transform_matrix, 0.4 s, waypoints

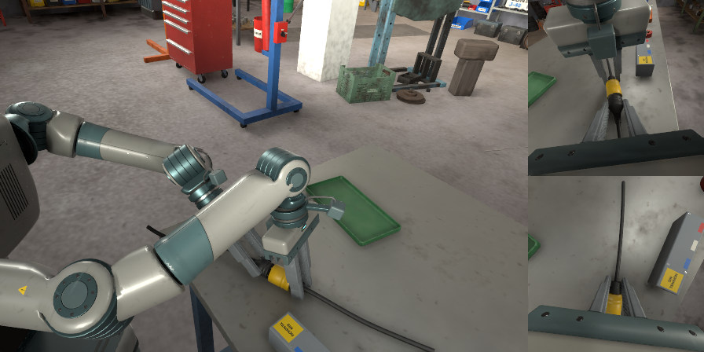R 815 -109 21, 22 -11 -97, -44 -90 0, 24. L 729 -65 25, 67 -39 -64, -50 -87 0, 33. Camera 754 -552 599, -4 81 -58, 100 8 4
right matrix: 0.870 -0.444 0.216 0.815 -0.430 -0.896 -0.110 -0.109 0.242 0.003 -0.970 0.021; gripper: 0.024
left matrix: 0.554 -0.496 0.669 0.729 -0.312 -0.868 -0.385 -0.065 0.772 0.005 -0.636 0.025; gripper: 0.033

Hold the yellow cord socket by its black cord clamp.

right matrix: 0.864 -0.447 0.230 0.819 -0.431 -0.894 -0.119 -0.111 0.259 0.003 -0.966 0.021; gripper: 0.000
left matrix: 0.590 -0.402 0.700 0.723 -0.255 -0.916 -0.311 -0.060 0.766 0.005 -0.643 0.025; gripper: 0.023
